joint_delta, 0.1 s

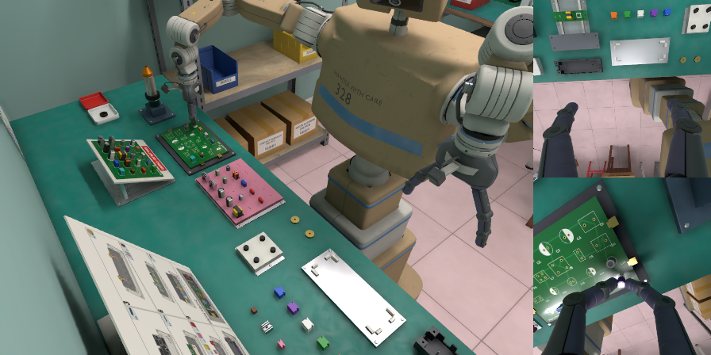R joints 121 69 -132 97 -74 8 -125, 343 -502 44, 0 0 -100, -49 -87 0, 8, tips 0 -14 145, 0 11 146. L joints 170 46 -133 123 -84 50 -120, 274 350 291, 0 0 -100, 0 -100 0, 126, tips 0 75 146, 0 -74 147. Torso joints 425. Base. Camera 785 528 787, -43 -59 -68, -81 59 0

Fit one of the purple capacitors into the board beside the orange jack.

R500499501504499499504492t500508497i500489495 B500500500
